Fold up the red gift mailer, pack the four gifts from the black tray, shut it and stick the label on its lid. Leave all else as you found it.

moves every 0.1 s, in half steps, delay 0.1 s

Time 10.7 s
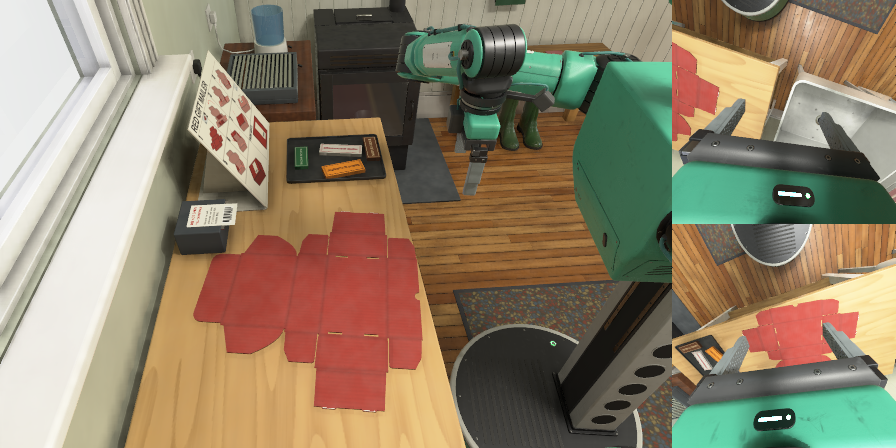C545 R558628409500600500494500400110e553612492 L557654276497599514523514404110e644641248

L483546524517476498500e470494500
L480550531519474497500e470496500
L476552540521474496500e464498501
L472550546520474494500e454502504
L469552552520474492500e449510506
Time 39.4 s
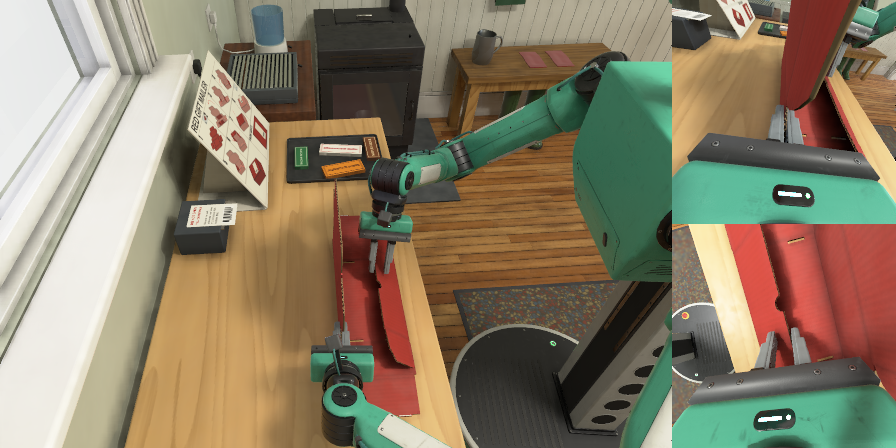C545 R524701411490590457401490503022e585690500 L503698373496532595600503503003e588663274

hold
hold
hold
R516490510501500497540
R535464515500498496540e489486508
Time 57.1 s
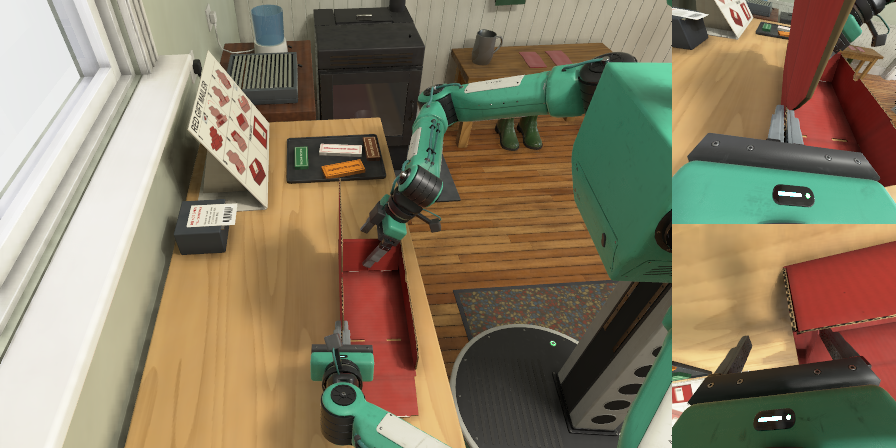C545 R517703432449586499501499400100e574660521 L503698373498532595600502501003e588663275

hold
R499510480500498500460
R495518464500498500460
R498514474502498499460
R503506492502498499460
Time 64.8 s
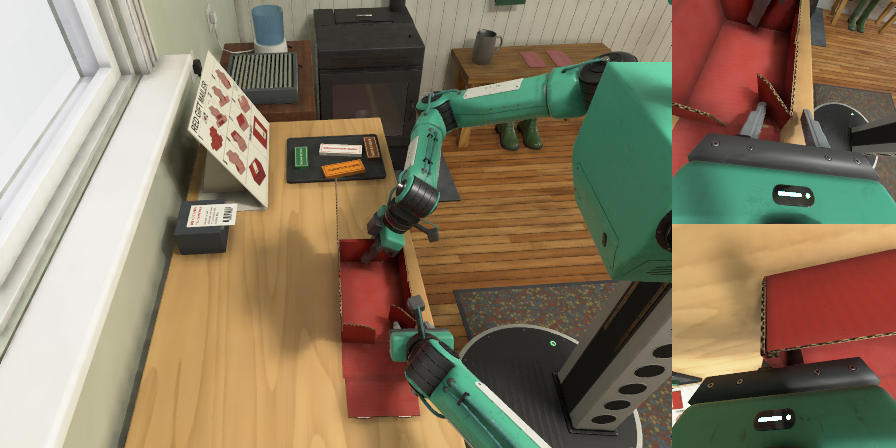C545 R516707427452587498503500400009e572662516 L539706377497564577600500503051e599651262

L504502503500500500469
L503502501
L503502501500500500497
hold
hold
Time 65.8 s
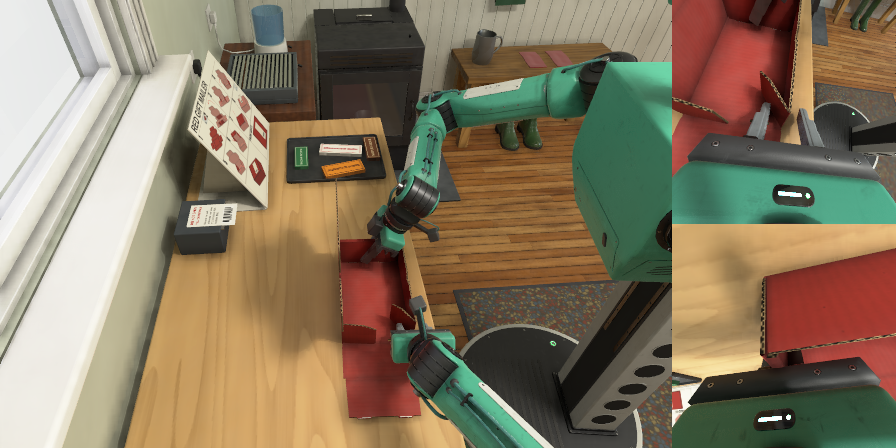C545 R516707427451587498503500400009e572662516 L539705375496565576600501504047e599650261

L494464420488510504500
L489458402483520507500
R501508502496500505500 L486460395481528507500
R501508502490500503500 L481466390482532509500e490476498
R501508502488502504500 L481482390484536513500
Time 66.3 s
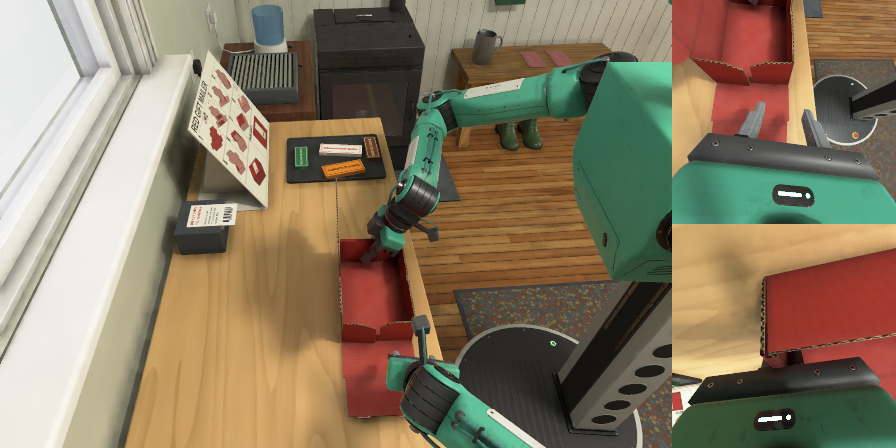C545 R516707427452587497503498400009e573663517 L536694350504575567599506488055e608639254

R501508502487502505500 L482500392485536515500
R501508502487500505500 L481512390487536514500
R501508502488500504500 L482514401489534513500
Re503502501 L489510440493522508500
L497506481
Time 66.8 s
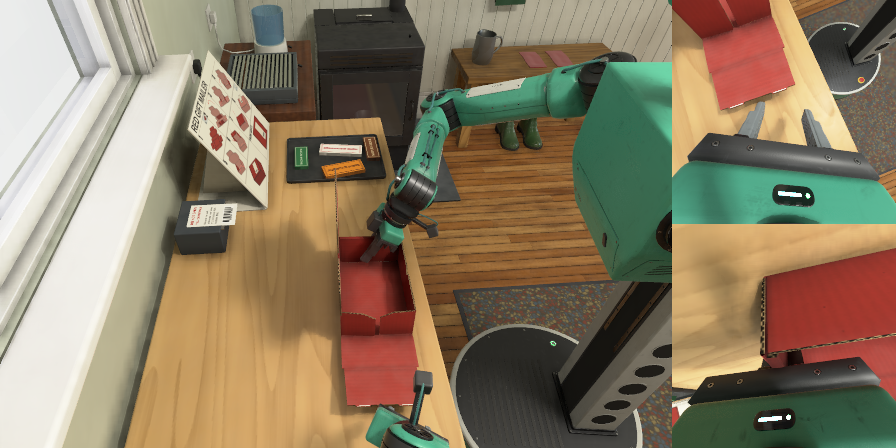C545 R516707427452587488502488401009e576664521 L531694323513582555590514458055e611635252

L502504499
hold
L501506502
L499528503
L496550505498502501500
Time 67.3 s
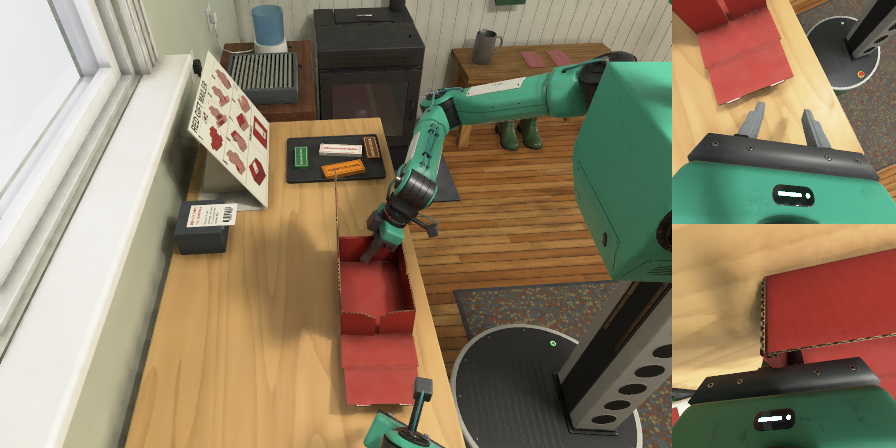C545 R516707427452587488502488401009e576663521 L530696321514583554588514455055e611635252

L497550515
L499538528
L499516537
L500496543497504504500
R500508500500500504500 L500476538494510510500
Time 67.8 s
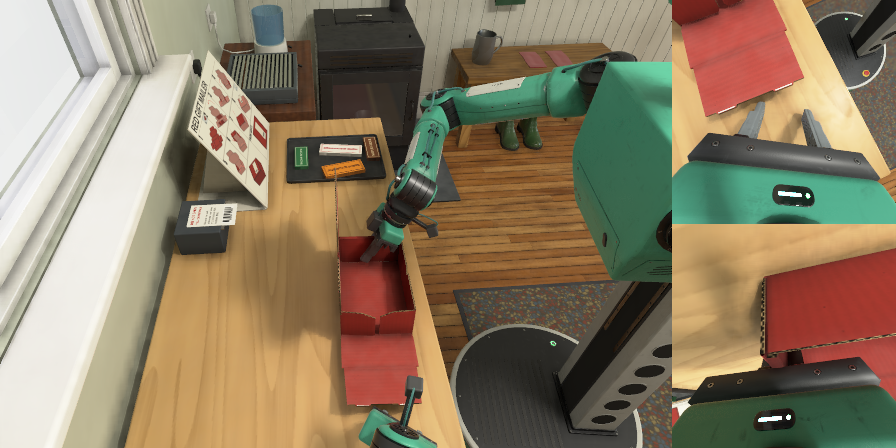C545 R516707427452587488502488401009e576663521 L529705327515584553587514453055e607639255

R500508500505500504500 L497460533493514513500
R503508496507500505500 L499456537491520518500
R502508495507500505500 L498458535491526521500
R502508495505500506500 L495462534491528523500e449502524
R503508496505500504500 L493466535490526523500
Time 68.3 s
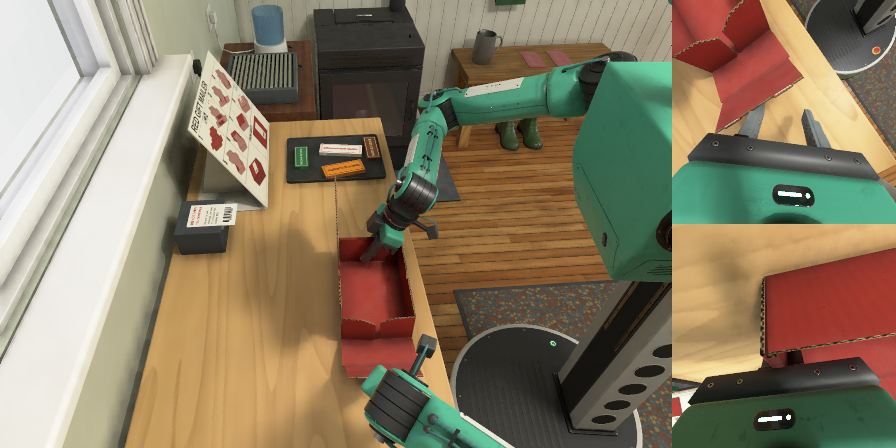C545 R516707427452587495503496400009e574662519 L528694336509589544575523438055e603638256

R503508496505502504500 L493472535490526523500
R501508497503502505500 L494476537492526524500
L495480539492524524500
R502508499500502504500 L494484539492524524500
L492488540493524526500
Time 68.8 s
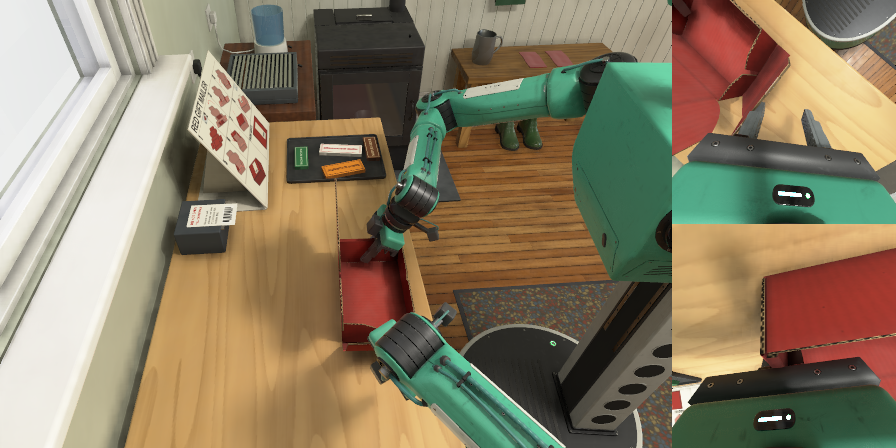C545 R516707427452587498504500400009e572662517 L525687346498593535551532420055e597637259

L492492540493522526500
L490496541493522526500
L488504542496522527500
L487504545497520529500
L486506543495518530500
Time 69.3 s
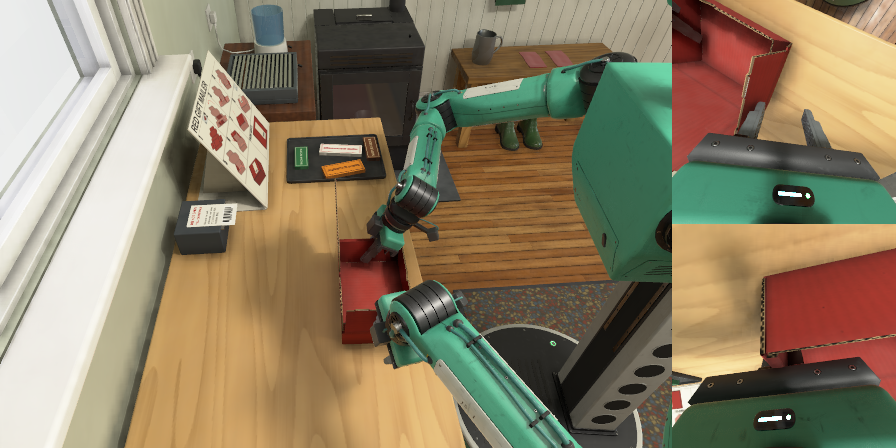C545 R516707427452588499503500400009e572662516 L522685357481592533524537410055e591638262

L487510548495514530500
L487518549496510531500e463524533
L489528549496504531500
L488538542494498528500
L492544531486496521500
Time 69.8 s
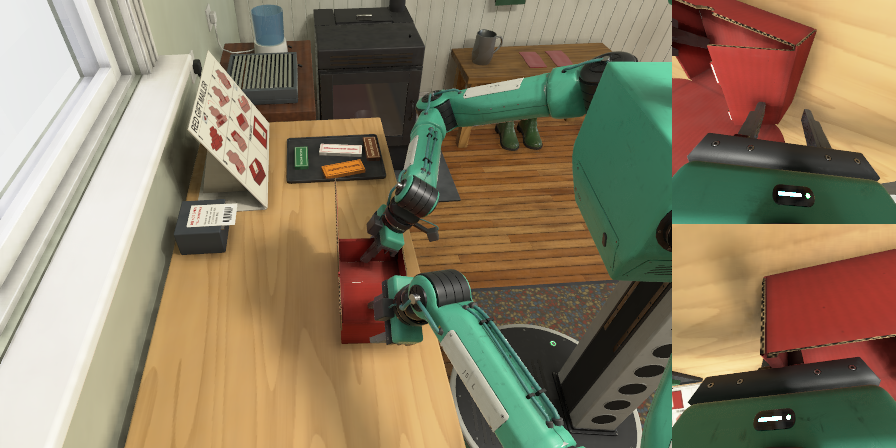C545 R516707427452588499503500400009e572662516 L518690369457585531504536407055e586643267

L499544519477496512500
L501542511469498505500
L502540504465498502500
L502542499463498499500
L502542499465500498500
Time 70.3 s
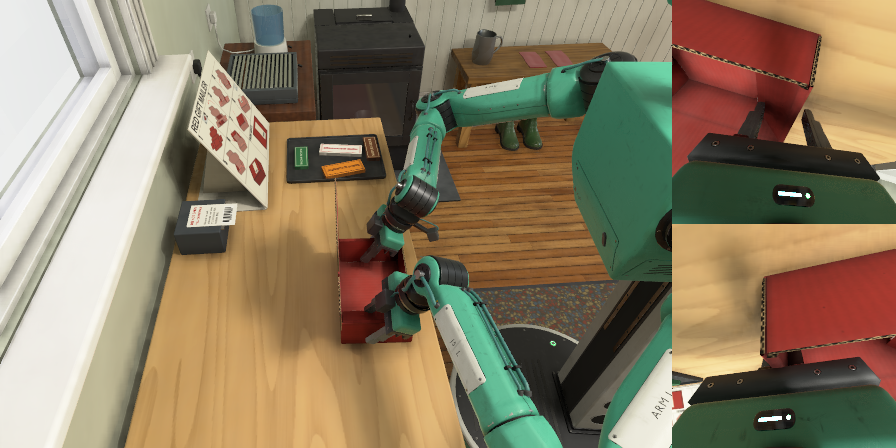C545 R516707427452588499503500400009e572662516 L517700373449586509504513401056e577650278

L503526501478500498500
L504510498
L504502498498500501500
hold
hold
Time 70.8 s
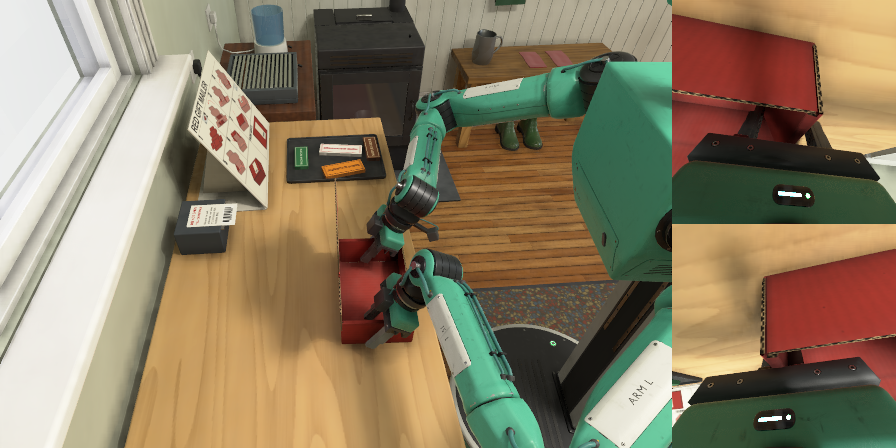C545 R516707427452588499503500400009e572662516 L517704373450586498504500400055e571652284

L504510487499500498460e498498501
L508516476501498497460e506496490
L508512480502498499460
L503510485497498499468
R498508505
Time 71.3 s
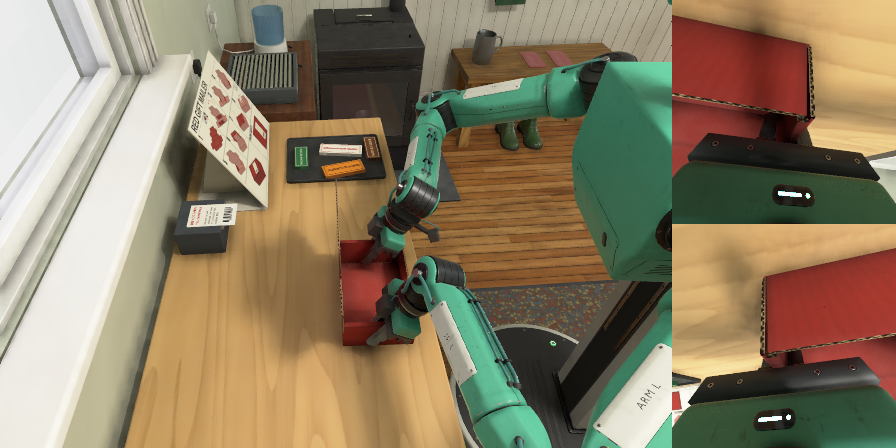C545 R516707426452588498503500400009e572662516 L517705370450587499505501400011e573651281

L502510499
hold
hold
L502514499500502500508
L502518499
L502524499
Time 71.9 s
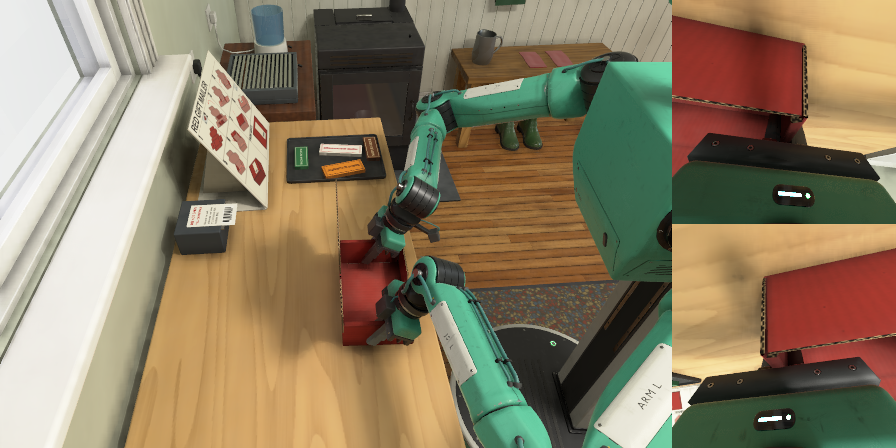C545 R516707426452588498503500400009e572662516 L517705370450587498505500400009e573651282

L502526499
L502530499
L502532499
L500530500
hold
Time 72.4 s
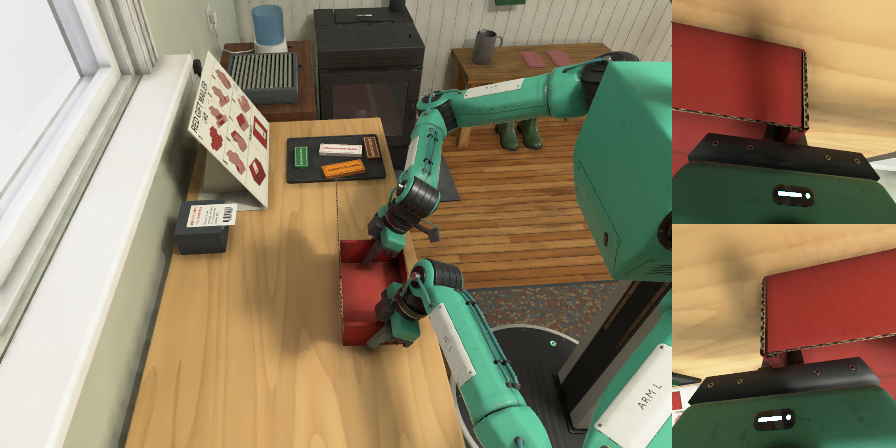C545 R516707426452588498503500400009e572662516 L518708370452588498505500400010e573652282

hold
hold
L499524498500502504540
L502516499500500504540
L505488497502500504540
L512454496506502503533
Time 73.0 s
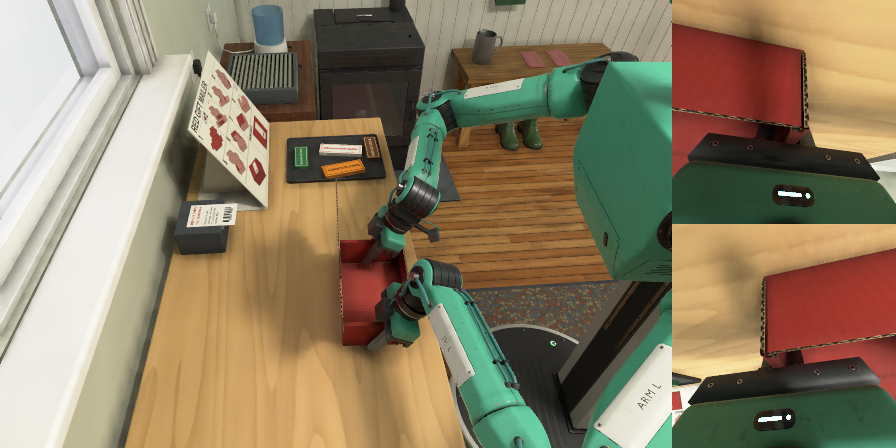C545 R516707426452588498503500400009e572662516 L518708370453588497505500400035e573652282

L516424496508502503500e500468487
L518420495508498498500e495464491
L512438489515486490500e501472488
L507460483526474480500e510488485
L504478478534464473500e518502484
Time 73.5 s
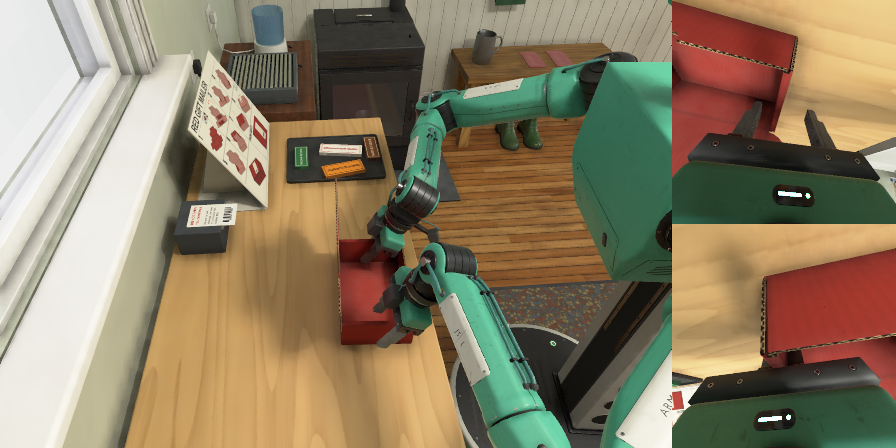C545 R516707426452588499502500400009e572662516 L521691367456590504509509401068e576644276

L502488474539456471500e522502482
L500490473541456470500
L500488473538456469500
L500488475540456468500
L499486476540456468500
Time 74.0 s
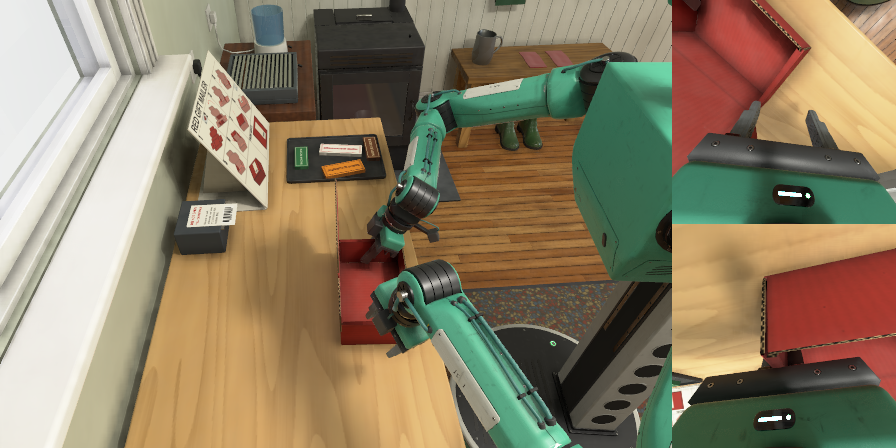C545 R516707426452588499502500400009e572662516 L521686360477594524552533421068e586643267

L498486474540456468500
L496486475541456470500
L496486475541456470500
L496484475540454468500
L494484476538456469500
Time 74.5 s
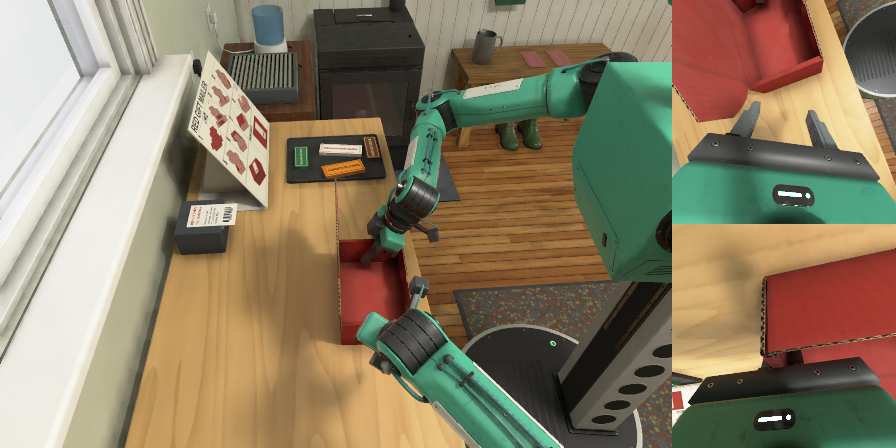C545 R516707426452588499502500400009e572662516 L520682353488586550585535461068e598642259

L489484474541458470500
L477482478543464471500
L461482482545474474500
L432482491552490482500
L404482498557502488500
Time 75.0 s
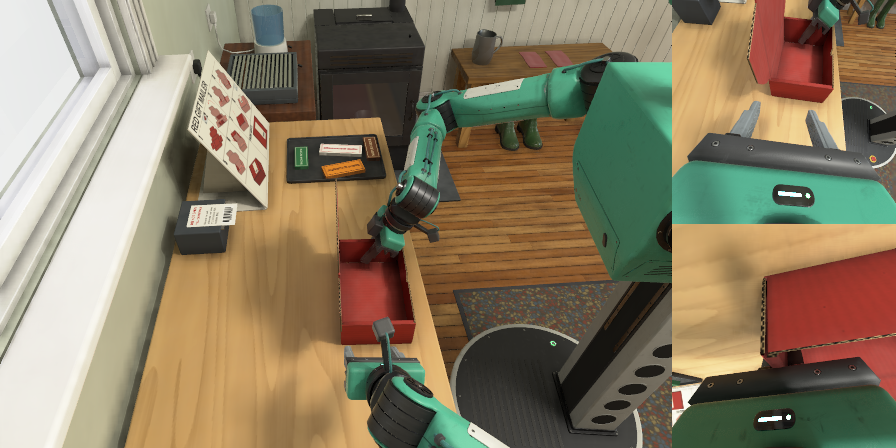C545 R516707426452588499503500400009e572662516 L514676346486561578599510510068e606643256

L391482503557510493500e383584600
L394480504556512495500e372572617
L435486505538508498500
hold
hold
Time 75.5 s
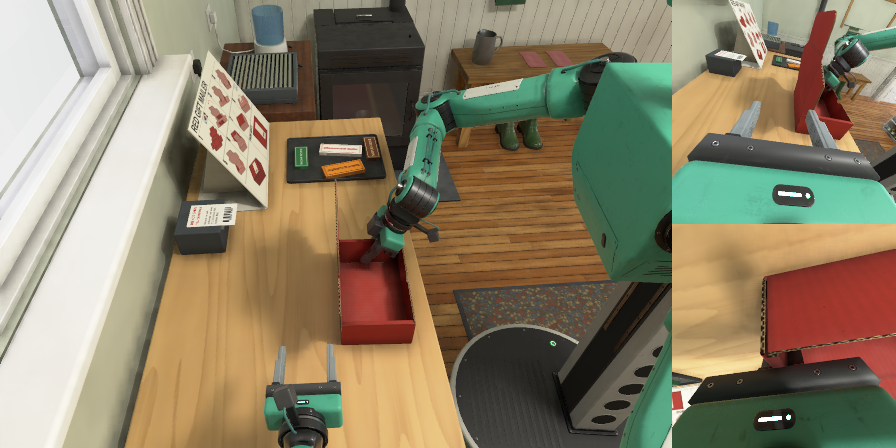C545 R516707426452588499503500400009e572662516 L488672345496518598600497505068e587660273

hold
hold
hold
L501500502
L500500504
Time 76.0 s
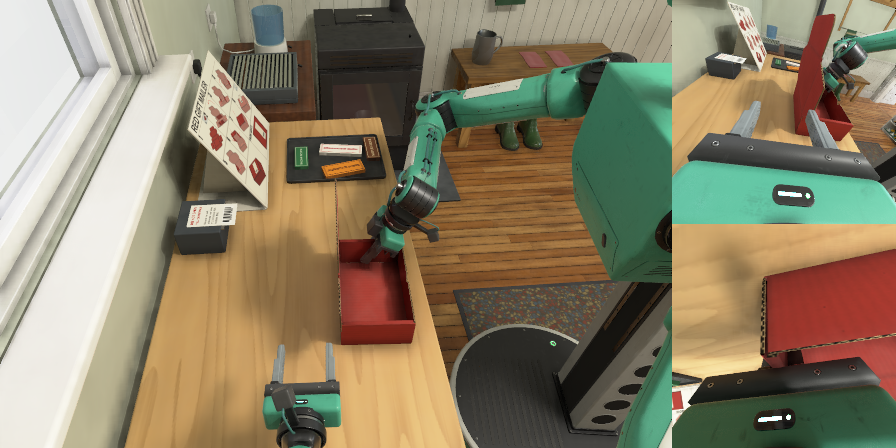C545 R516707426452588499503500400009e572662516 L488672345496517598600498505068e587660273

hold
hold
L503500501
hold
L504498516
L503494548500502500500
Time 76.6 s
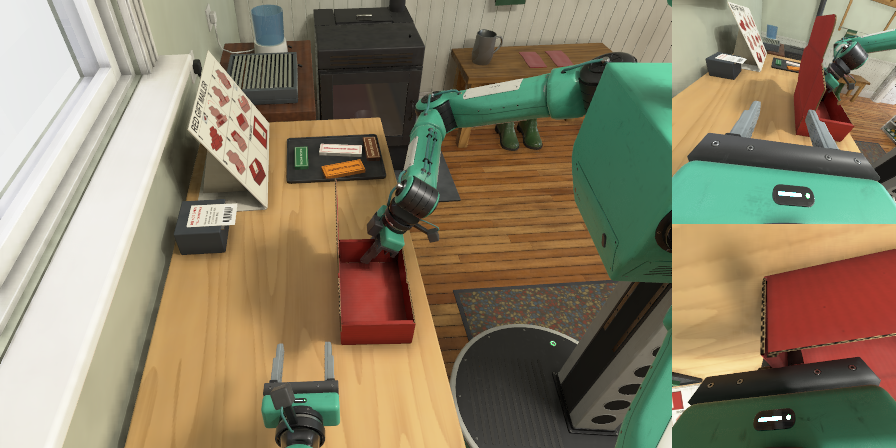C545 R516707426452588499503500400009e572662516 L488671345496517598600498505068e586660274

L512494566
L531494558501502502500
L550496539
L564496532
L563500539
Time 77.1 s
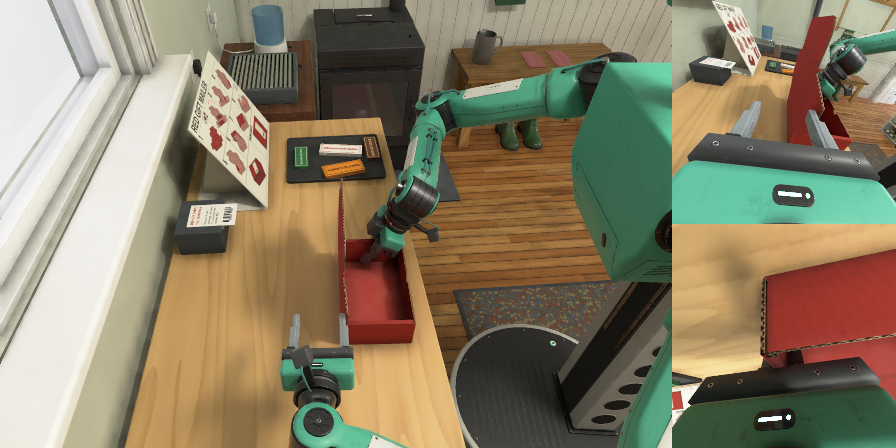C545 R516707426452588498503500400009e572662516 L496670359497517598600498503068e588662274

L546500557e488510515
L523500574
L501502580
L492502567
L495500534
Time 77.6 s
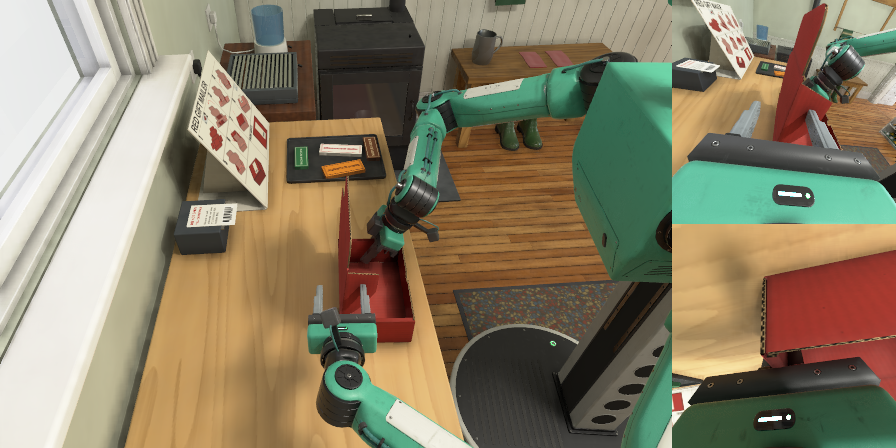C545 R516707427452588498502499400009e572662516 L503670376498517599600498503068e589664274

L501500511
hold
hold
hold
L501502502498498501460
L501502502498498501460
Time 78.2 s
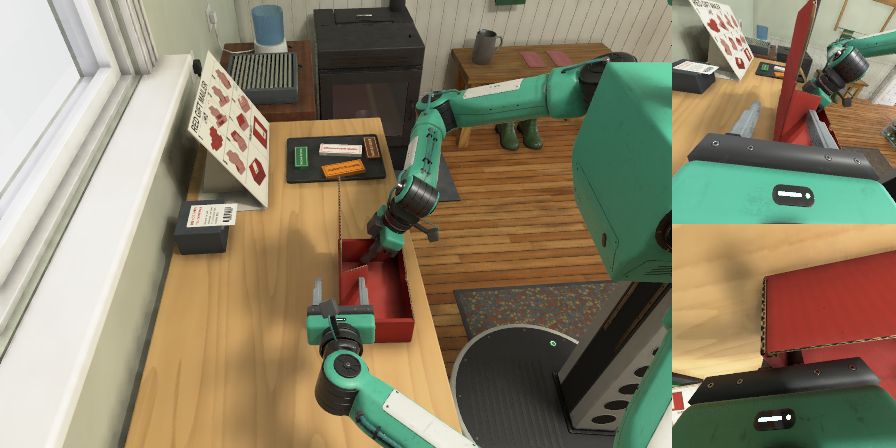C545 R516707427452588498502499400009e572662516 L502670378498517599600498503068e587665276

L501500502500500500460
L501500502500500500464
hold
hold
hold
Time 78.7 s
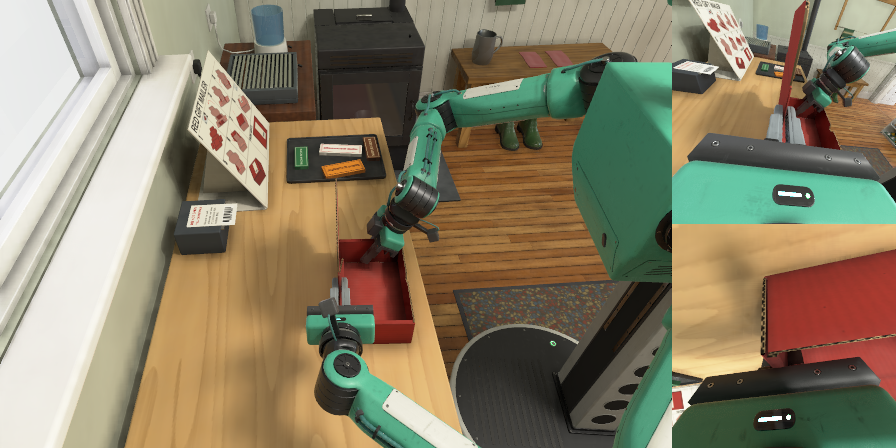C545 R516707427452588499503500400009e572662516 L502670378498517598600499503006e587664276

hold
R503504501500500504540
R504492500500500504540
R511462499500500500540
R518430500500500496527e481466494
R523412497498500492500e476456492
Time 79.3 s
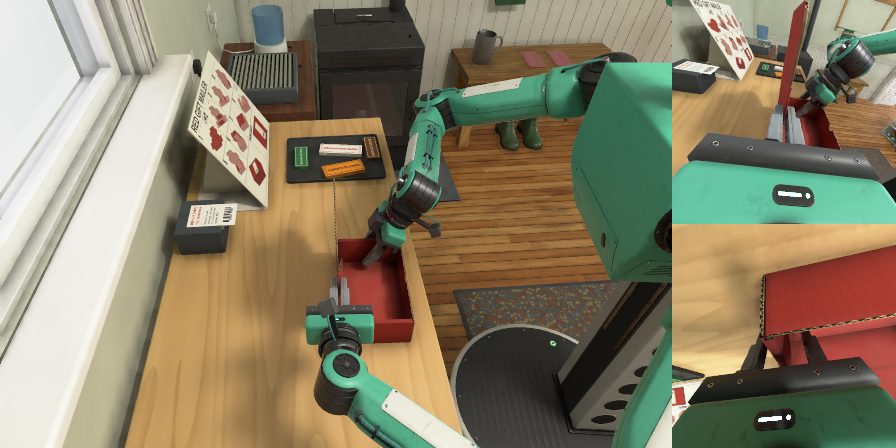C545 R517702426453588499503500400049e571661516 L502670378497517598600498503005e587665276

R523410501500500491500
R523428526502500490500
R521448557501502488500 L503502501
R517472593499504489500
R511492616500504491500
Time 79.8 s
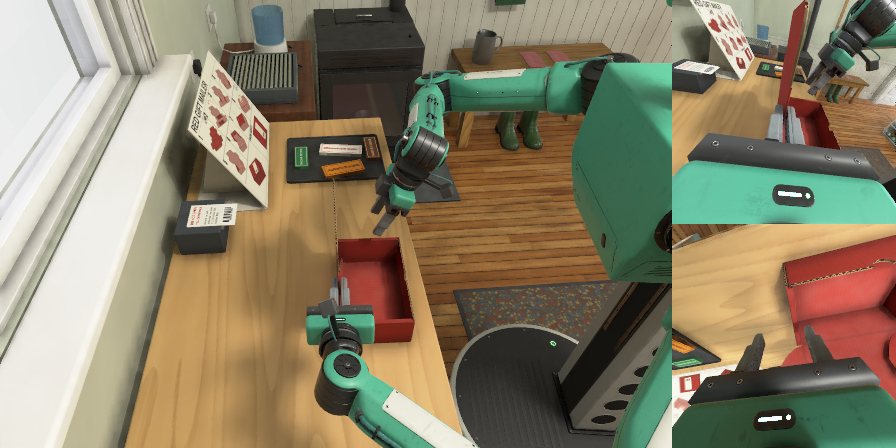C545 R522682435461592499502500400059e569650521 L502670378497517598600499503005e587665275

R505506626499502489500e565484586
R495512629500504487500e565484577
R483520631500504487500e558488560
R471530630501504484500e548492545
R465534631501504484500e536494531
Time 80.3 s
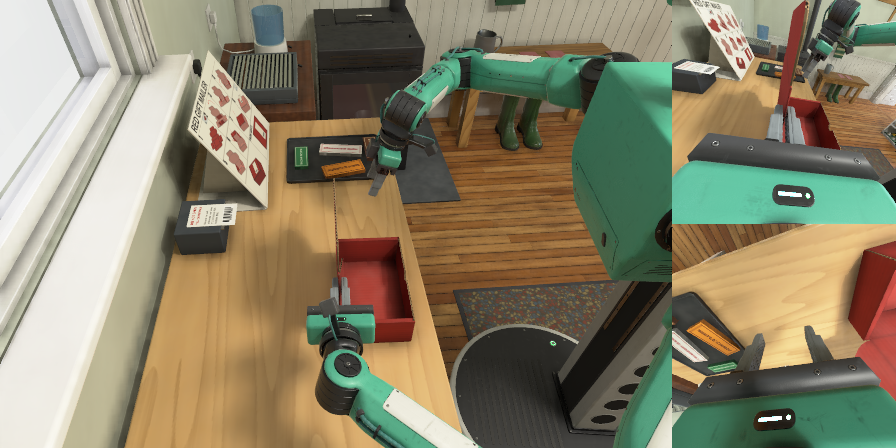C545 R520685470472596499499499400059e589645545 L502670378497517598600499503005e588664275

R463536632501502484500e523496517
R463534632501502484500
R463534632501504484500
R464534629501504484500
R464534629502504486500
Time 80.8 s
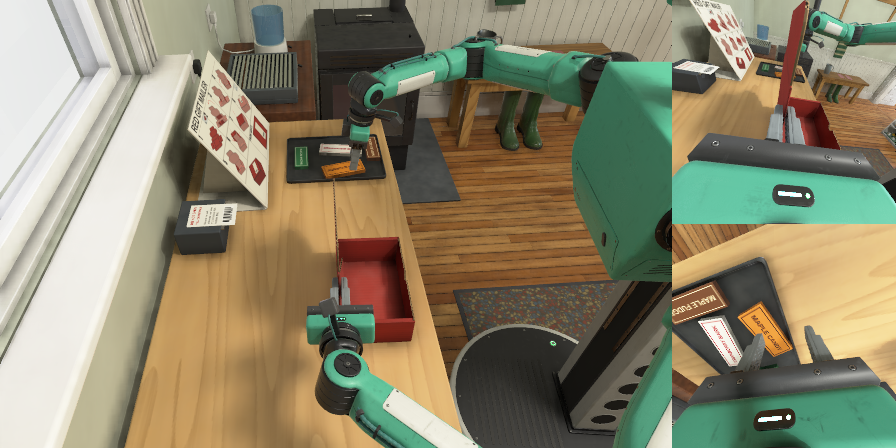C545 R510694507488599499496499400059e601642554 L502670378497517598600499503005e588664275

R465534631502504486500
R466532621502502486500e444504462
R481518571
R497504520502500499500
hold
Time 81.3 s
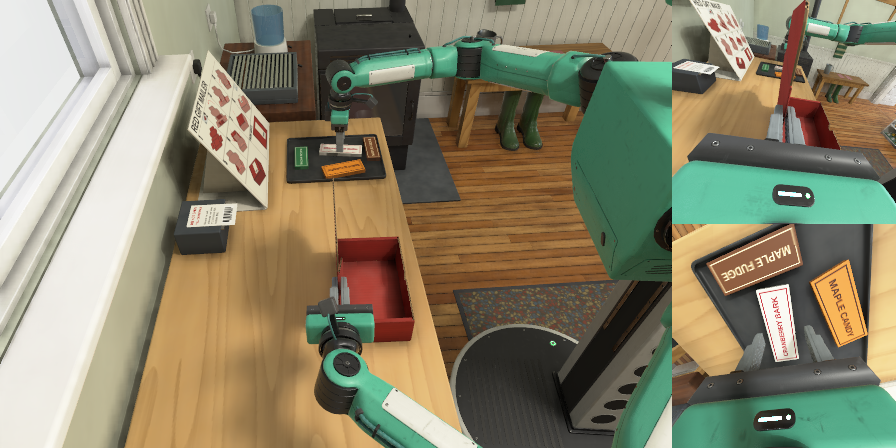C545 R502701536500600499494499400059e598642553 L502670379497517598600498503005e588664275

hold
R501516502502502499500
R501530506
R503532505
R503526501
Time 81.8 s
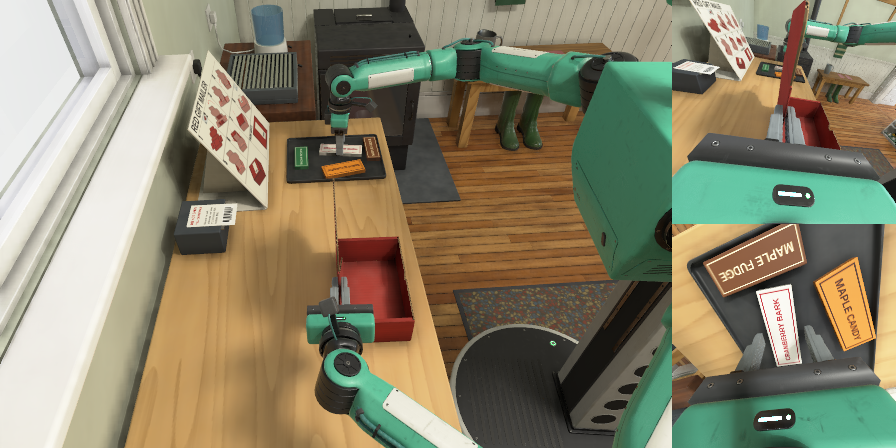C545 R502705537500600500493500400059e598643552 L502670379497517598600499503005e588664275

R504516498
hold
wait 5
R503500496
hold
hold
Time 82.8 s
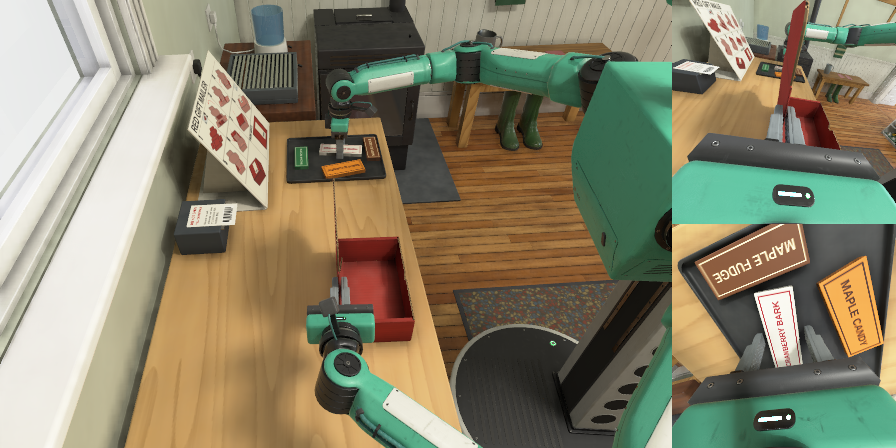C545 R502708536500600500493500400059e598644552 L502670379497517598600499503005e588664275

hold
R503500501501502502460
R503500501501502502460
R504500498500500500460
R504500498500500500490
R502500499500500500490
